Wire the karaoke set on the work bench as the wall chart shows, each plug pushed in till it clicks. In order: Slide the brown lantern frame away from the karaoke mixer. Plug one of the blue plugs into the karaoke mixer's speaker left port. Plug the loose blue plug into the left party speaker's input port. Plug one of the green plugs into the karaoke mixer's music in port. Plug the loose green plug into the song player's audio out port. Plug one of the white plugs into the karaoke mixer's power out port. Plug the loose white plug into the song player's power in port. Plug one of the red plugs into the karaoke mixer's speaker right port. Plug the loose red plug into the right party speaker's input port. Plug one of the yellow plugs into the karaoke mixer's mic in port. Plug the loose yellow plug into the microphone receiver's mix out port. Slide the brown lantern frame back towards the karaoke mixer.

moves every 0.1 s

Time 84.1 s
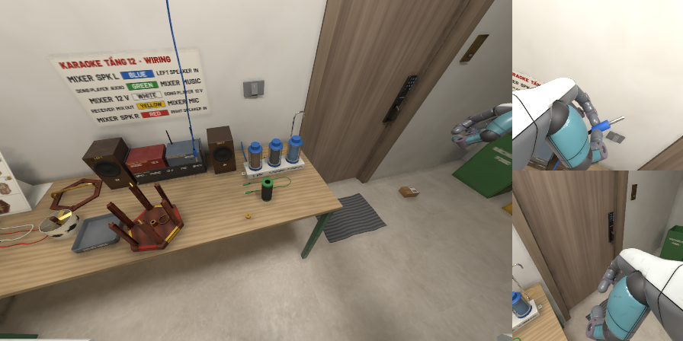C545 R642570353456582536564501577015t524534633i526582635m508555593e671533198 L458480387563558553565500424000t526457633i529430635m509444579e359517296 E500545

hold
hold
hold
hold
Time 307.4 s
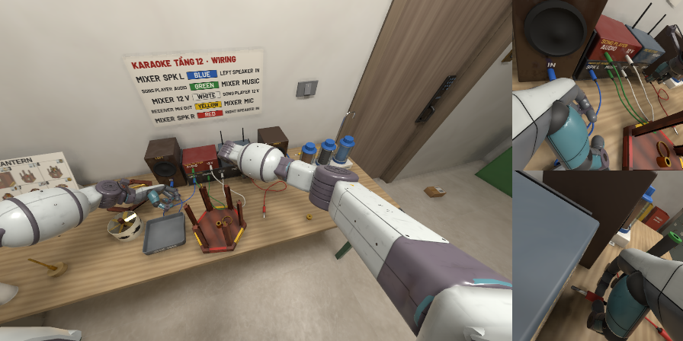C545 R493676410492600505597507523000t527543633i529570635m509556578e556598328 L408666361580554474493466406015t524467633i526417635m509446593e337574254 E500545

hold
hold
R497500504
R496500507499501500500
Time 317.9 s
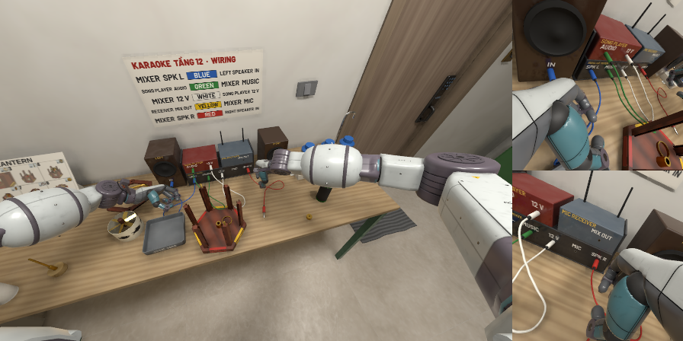C545 R504663392483598494474501596015t524534633i526583635m509554593e618576316 L407666361580554474493466406015t524467633i526417635m509446593e337574255 E500545

R504497498499480502500
R504499497498480502500e503478504
R504499497498480502500
R504498498498480502500
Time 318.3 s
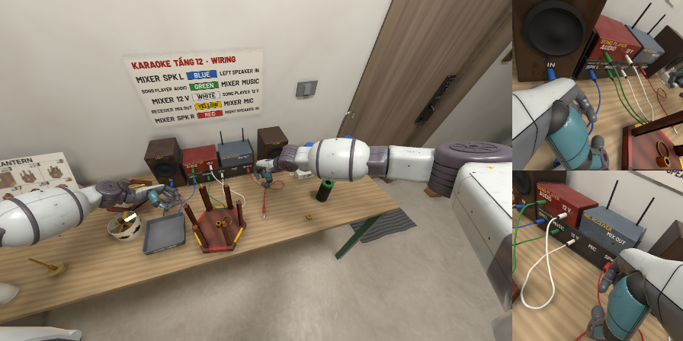C545 R506663391484598489448502585015t524534633i526583635m509554593e620568317 L407666361580554474493466406015t524467633i526417635m509446593e337574255 E500545

R503499497497479502500
R503498498498479502500
R503498498498480502500
R503498497498480502500
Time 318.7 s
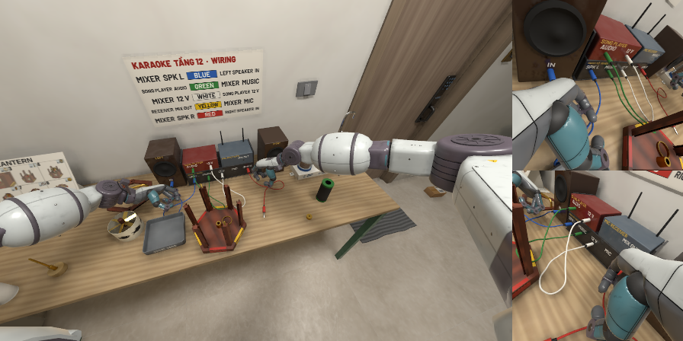C545 R507662389487598483426502567015t524534633i526583635m509554593e619566318 L407666361580554474493466406015t524467633i526417635m509446593e337574255 E500545

R503498497498480502500
R503498497498479502500
R503499497498479501500
R502499497498480501500
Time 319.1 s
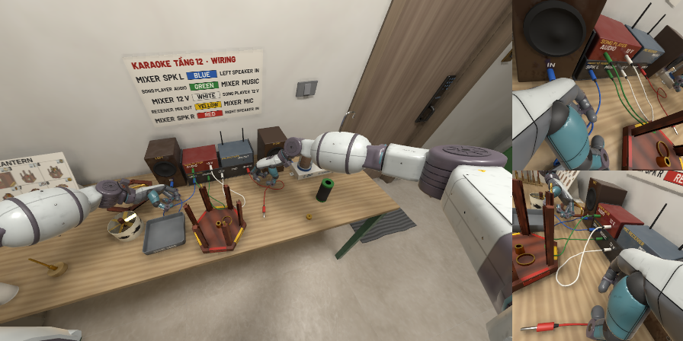C545 R509661387491597477410502543015t524534633i526583635m509554593e617573318 L407666361580554474493466406015t524467633i526417635m509446593e337574255 E500545

R503499497498480501500e486509506
R503501496498480501500
R503506494498480501500
R502521486498484501500
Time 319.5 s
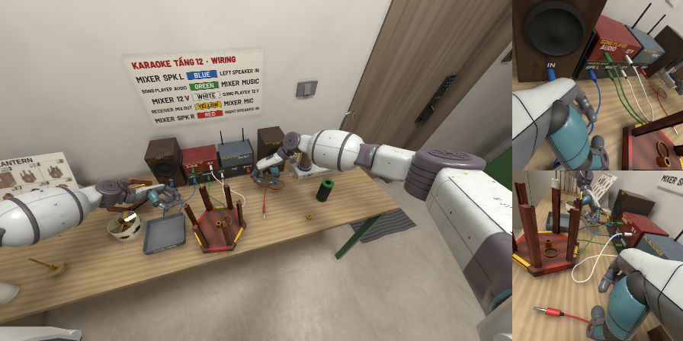C545 R510662385496596474401501517015t524534633i526583635m509554593e611577320 L407666361580554474493466406015t524467633i526417635m509446593e337574255 E500545

R500533482499488500500e491517499
R500536481e495515497
R499527486500498500500e498511497
R500514492
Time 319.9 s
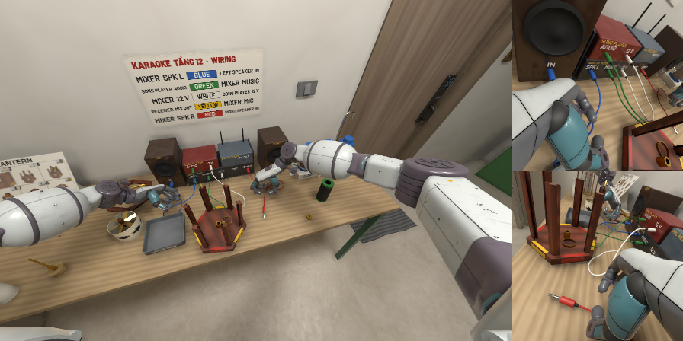C545 R510674379499596473400500506015t524534633i526583635m509554593e609583319 L407666361580554474493466406015t524467633i526417635m509446593e337574254 E500545

hold
hold
R500500501
hold
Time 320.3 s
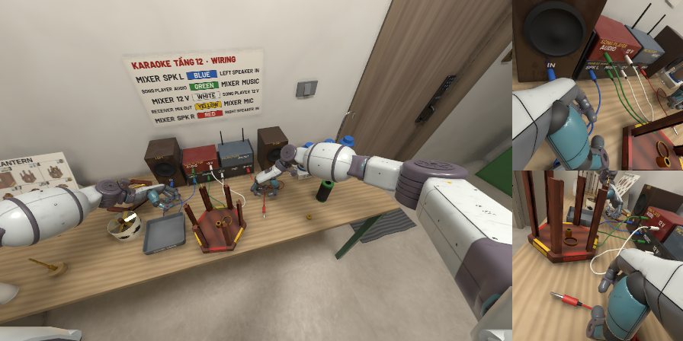C545 R510676378499596473400500506015t524534633i526583635m509554593e609584319 L407666361580554474493466406015t524467633i526417635m509446593e337574255 E500545

R499503496500499500500
R498505489
R497511481500498500500
R497515475500498500500
